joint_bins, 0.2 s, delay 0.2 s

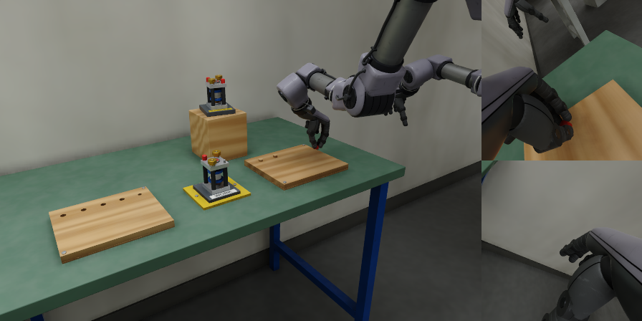R joints 20 0 75 163 55 -172, 612 -205 946, 5 -22 -97, 99 -12 7, 96, tips 15 -12 123, 26 105 124, 5 106 125, -16 106 122, -40 102 103. L joints 23 -1 71 35 -84 -75, 527 163 918, 0 0 -100, -27 96 0, 5, tips 15 -36 124, 21 -56 125, 5 -57 125, -12 -42 56, -28 -39 52. Torso joints 644. Base. Camera -517 721 1365, 88 -25 -40, -28 -96 -3

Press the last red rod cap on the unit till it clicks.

128 128 128 128 128 128 255 128 128 128 128 128 128 128 128 128 128 128 128 128 128 128 115 150 151 147 127 144 0 128 126 127 128 129 128 128 129 128 128 128 128 128 128 128 128 128 128 128
